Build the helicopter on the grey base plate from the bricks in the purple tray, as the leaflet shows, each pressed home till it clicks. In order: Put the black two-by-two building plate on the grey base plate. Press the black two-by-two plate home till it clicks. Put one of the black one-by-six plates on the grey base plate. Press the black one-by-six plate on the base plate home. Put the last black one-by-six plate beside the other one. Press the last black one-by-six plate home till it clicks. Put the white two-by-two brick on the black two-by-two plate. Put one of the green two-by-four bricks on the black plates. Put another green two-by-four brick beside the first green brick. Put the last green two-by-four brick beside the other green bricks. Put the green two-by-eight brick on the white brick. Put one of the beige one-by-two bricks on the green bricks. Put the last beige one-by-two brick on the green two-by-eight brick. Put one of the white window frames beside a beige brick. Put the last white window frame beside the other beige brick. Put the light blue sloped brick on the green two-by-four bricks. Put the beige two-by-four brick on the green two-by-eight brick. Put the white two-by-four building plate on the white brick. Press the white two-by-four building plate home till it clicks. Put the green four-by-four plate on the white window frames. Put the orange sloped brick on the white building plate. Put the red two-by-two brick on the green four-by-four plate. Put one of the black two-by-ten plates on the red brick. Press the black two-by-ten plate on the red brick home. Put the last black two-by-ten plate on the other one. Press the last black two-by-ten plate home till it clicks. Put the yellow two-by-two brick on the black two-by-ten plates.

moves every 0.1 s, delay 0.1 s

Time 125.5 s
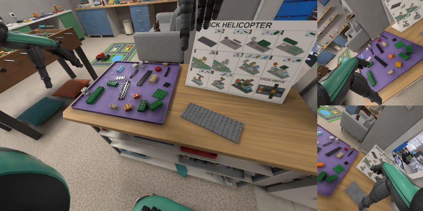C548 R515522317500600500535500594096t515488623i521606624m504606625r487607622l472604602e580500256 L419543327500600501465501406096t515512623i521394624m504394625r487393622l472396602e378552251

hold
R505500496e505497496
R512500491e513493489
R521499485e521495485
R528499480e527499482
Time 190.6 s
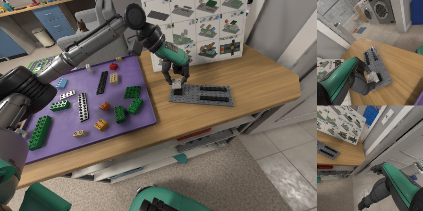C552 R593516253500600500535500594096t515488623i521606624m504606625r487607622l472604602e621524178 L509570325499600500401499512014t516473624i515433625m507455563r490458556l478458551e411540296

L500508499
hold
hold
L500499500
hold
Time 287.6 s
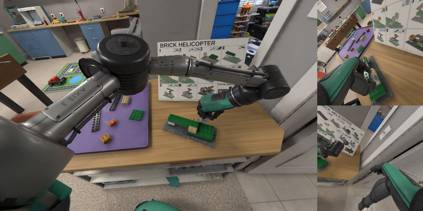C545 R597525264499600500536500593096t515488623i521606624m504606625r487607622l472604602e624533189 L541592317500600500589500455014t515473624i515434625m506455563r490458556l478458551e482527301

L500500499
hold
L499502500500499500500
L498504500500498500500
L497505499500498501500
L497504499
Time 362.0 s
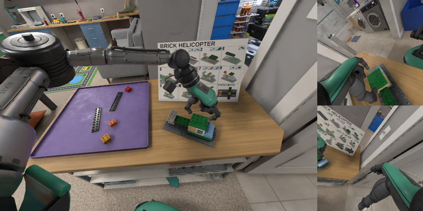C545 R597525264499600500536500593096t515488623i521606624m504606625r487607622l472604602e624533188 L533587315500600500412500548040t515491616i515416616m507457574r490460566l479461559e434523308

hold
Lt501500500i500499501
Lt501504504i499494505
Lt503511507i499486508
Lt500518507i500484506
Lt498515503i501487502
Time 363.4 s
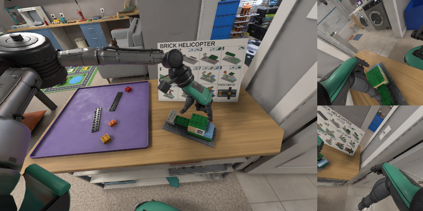C545 R597525264499600500536500593096t515488623i521606624m504606625r487607622l472604602e623533188 L528586316500600501409500542059t515504624i515402626m507457574r490460566l479461559e429523307

L455504507500483500500t500495500i500510500e453495480
L451505507500481500500i500512500
L449506507500481500500t500499498i500512500
L449506507499481501500t500493499
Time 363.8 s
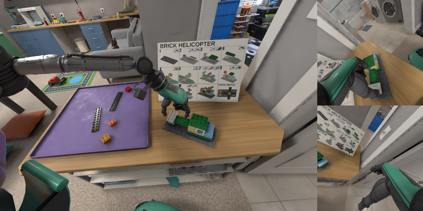C545 R597525264499600500536500593096t515488623i521606624m504606625r487607622l472604602e623533188 L508588319501600501401501517044t515496625i515417626m507457574r490460566l479461559e410522299

L449507508499481501500t500489500
L449507508500481501500t500494500i500501500
L449506508500481501500t500497500i500507499m500500499
L449506508500481501500i500501500m499500500
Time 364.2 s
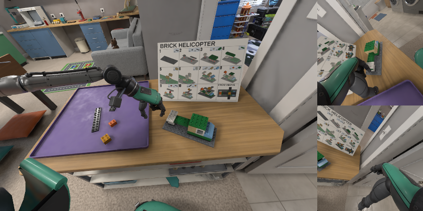C545 R597525264499600500536500593096t515488623i521606624m504606625r487607622l472604602e624533188 L486591322501600501401501488032t515487625i515423625m507457574r490460566l479461559e391528283

L449507508500481501500t500496500
L449507508499481501500t500493500i500503500r500499499
L449506508499481501500t500498500i500499500r500499500e485521457
L449506509500481501500t500499500e488522458
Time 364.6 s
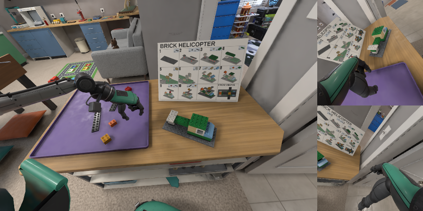C545 R597525264499600500536500593096t515488623i521606624m504606625r487607622l472604602e624533188 L463594326500600500408500460026t515483624i515426625m506457574r490460566l479461559e379536264

L451506508500481500500i500497500
L452507508500482501500
L458508507500485501500
L467509506500488501500
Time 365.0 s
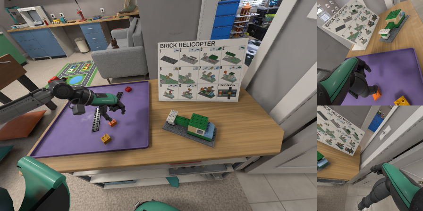C545 R597525264499600500536500593096t515488623i521606624m504606625r487607622l472604602e624533188 L440597329500600500424500435028t515483624i515423625m506457574r490459566l479461559e375544245

L479510504500492501500e500506489
L490510501500496501500
L497507500
L500502500500500500500
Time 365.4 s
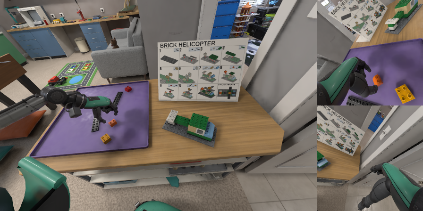C545 R597525264499600500536500593096t515488623i521606624m504606625r487607622l472604602e624533188 L434600330500600500429500429028t515483624i515423625m506457574r490459566l479461559e375545241

hold
hold
L499504498501499499500
L498507496
L498510496
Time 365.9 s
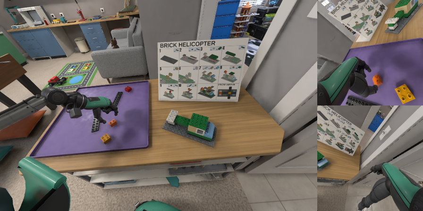C545 R597525264499600500536500593096t515488623i521606624m504606625r487607622l472604602e624533188 L434601330500600500430501429028t515483624i515423625m506457574r490459566l479461559e375545241

L500512499
L500511500500499500500
L500507500
L500503500
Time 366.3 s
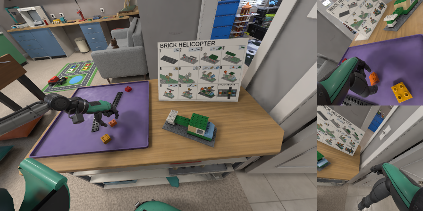C545 R597525264499600500536500593096t515488623i521606624m504606625r487607622l472604602e624533188 L434606329501600501430501428028t515483624i515423625m506457574r490459566l479461559e375545240

hold
hold
Lt500497500i500502500
Lt500494500i500505500
hold
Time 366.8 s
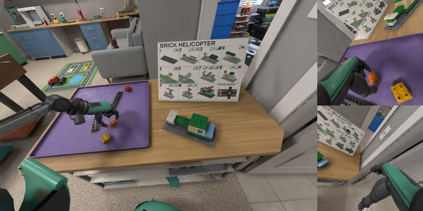C545 R597525264499600500536500593096t515488623i521606624m504606625r487607622l472604602e624533188 L434607329501600501431501428026t515482625i515424625m506457574r490459566l479461559e375545240

Lt500495500i500504500
Lt500496500i500504500
Lt500496500i500504500
Lt499496500i499504500
Lt499495500i499505500
Lt500493498i500507498
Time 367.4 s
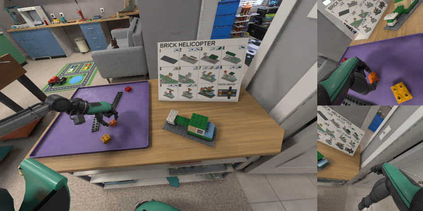C545 R597525264499600500536500593096t515488623i521606624m504606625r487607622l472604602e624533188 L434607329501600501431501428015t515474625i515430626m506457574r490459566l479461559e375545240

Lt502479493i503521493m501500498r500500498l500500498
Lt504467486i506533486m501500497r500500497
Lt504464485i506535485m500500497l501500497
Lt504464485m500500497r499500497
Li507535485m500500497r499500497l501499498
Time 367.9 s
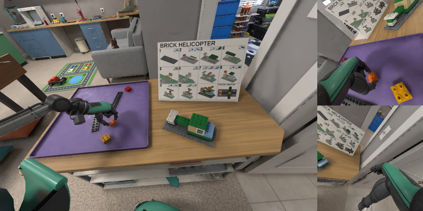C545 R597525264499600500536500593096t515488623i521606624m504606625r487607622l472604602e624533188 L434607329501600501431501428012t515472624i515432625m507457571r491459563l479461557e375545240

Li506535484m500500497l500500498
Lm500500497r500500497l500500498
hold
L500498500t504464484m500500497r500499497l500499498
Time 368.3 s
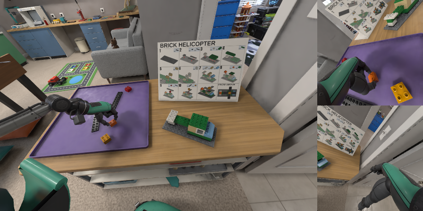C545 R597525264499600500536500593096t515488623i521606624m504606625r487607622l472604602e624533188 L434607329501600501431501428013t515472624i515432625m507457568r490460560l479461555e375545240

L500490500500501500500
L502482500500503500500
L507479499500509500500m500499498r500499498l500499498e501502505
L513480499500514499500
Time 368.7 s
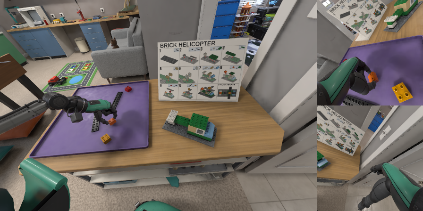C545 R597525264499600500536500593096t515488623i521606624m504606625r487607622l472604602e624533188 L434603329501600501429501429012t515472624i515432625m507457565r490459558l478460553e375545240

L516484500500517499500
L517490500500519500500
L517493500500520500500m500499499r500499499
L517494500500519500500
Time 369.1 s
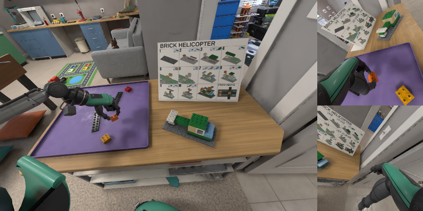C545 R597525264499600500536500593096t515488623i521606624m504606625r487607622l472604602e624533188 L441596329501600501414501449013t515472624i515432625m507456563r490458556l478459551e376544246

L517495499500519500500
L517496499500519500500
L517496499500519500500
L517496500499518500500
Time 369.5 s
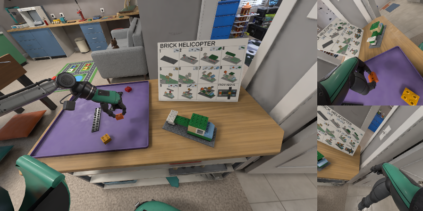C545 R597525264499600500536500593096t515488623i521606624m504606625r487607622l472604602e624533188 L448594329501600501403501475013t515472624i515432625m507455562r490457556l478459551e377540256

L516496500499518500500
L517497500500519500500
L517497499500519500500
L517497499500519500500
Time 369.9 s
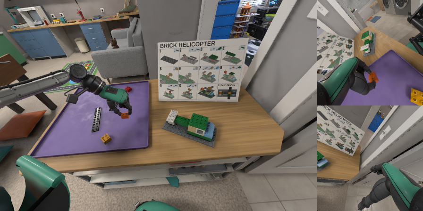C545 R597525264499600500536500593096t515488623i521606624m504606625r487607622l472604602e624533188 L456593329501600500400501503013t515472624i515432625m507455562r490457556l478459551e381535267

L517496500500519499500
L517496500500518499500
L517496500500518500500
L517497499500519500500
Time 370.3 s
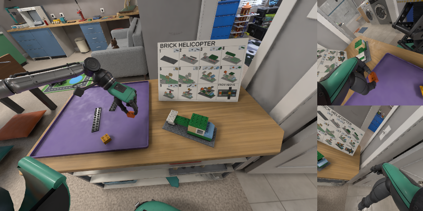C545 R597525264499600500536500593096t515488623i521606624m504606625r487607622l472604602e624533188 L463591329501600500405501531013t515472624i515432625m507455562r490457556l478459551e387530278

L517497499500519500500
L517496499500519500500
L517497500500519500500
L517497500500519500500e523491520
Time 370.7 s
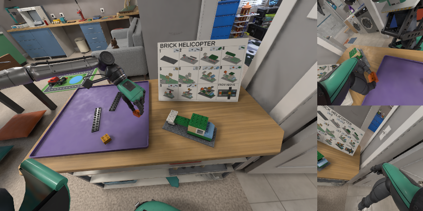C545 R597525264499600500536500593096t515488623i521606624m504606625r487607622l472604602e624533188 L471590328501600500418501557013t515472624i515432625m507455562r490457556l478459551e395527288

L517496500500518500500e524491519
L517496500500518500500e525492518
L517497499500519500500
L517497499501519500500
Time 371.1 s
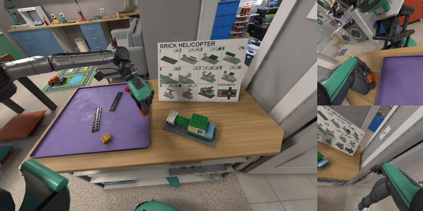C545 R597525264499600500536500593096t515488623i521606624m504606625r487607622l472604602e624533188 L479589328500600499439501579013t515472624i515432625m507455562r490457556l478459551e408523298

L517497499501519500500
L516496500500519500500
L517496500500519500500
L517497500500519500500
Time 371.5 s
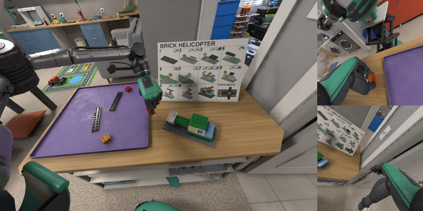C545 R597525264499600500536500593096t515488623i521606624m504606625r487607622l472604602e624533188 L485587328500600500461500592013t515472624i515432625m507455562r490457556l478459551e416522302

L517497500500518501500e530495510
L517497500500518501500
L517496499501519500500
L517497499501519500500
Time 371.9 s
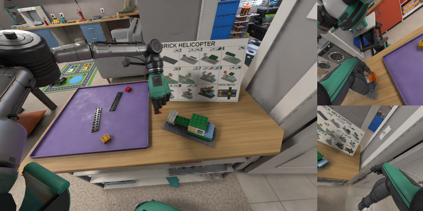C545 R597525264499600500536500593096t515488623i521606624m504606625r487607622l472604602e624533188 L493586328500600500488500599013t515472624i515432625m507455562r490457556l478459551e428521307

L517497500500519500500
L518498500500519500500t503465484e529497503
L518499499500519500500e529494501
L517500499501518500500e529496501
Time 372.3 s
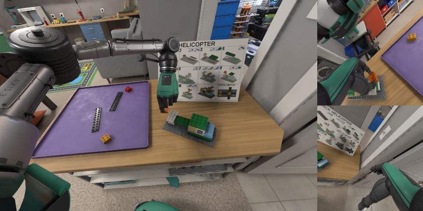C545 R597525264499600500536500593096t515488623i521606624m504606625r487607622l472604602e624533188 L500585328500600500517500599013t515472624i515432625m507455562r490457556l478459551e440521309

L515505500501517500500e527501501
L513510500500515500500e522505500
L507513499500509500500e514507501
L503512500e504505500
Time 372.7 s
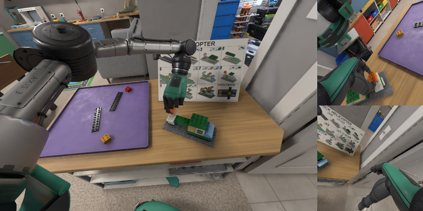C545 R597525264499600500536500593096t515488623i521606624m504606625r487607622l472604602e624533188 L507587328500600500541500591013t515472624i515432625m507455562r490457556l478459551e452521309

L500507500
hold
hold
L500500500
